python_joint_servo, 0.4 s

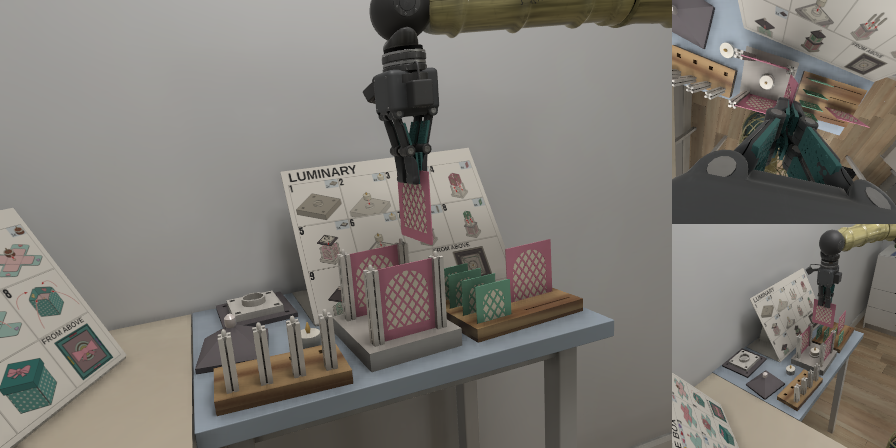R joints 119 29 83 104 116 91 -105, 649 11 260, 0 0 -100, -1 -100 0, 1. Torso joints 495. Camera 30 365 335, 92 -33 -20, -36 -93 -10
arm.servo_j([2.078, 0.503, 1.445, 1.821, 2.029, 1.584, -1.840])
arm.gripper.move(0.001)
torso.move(0.495)

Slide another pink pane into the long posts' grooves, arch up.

arm.servo_j([2.069, 0.505, 1.437, 1.829, 2.019, 1.573, -1.837])
arm.gripper.move(0.000)
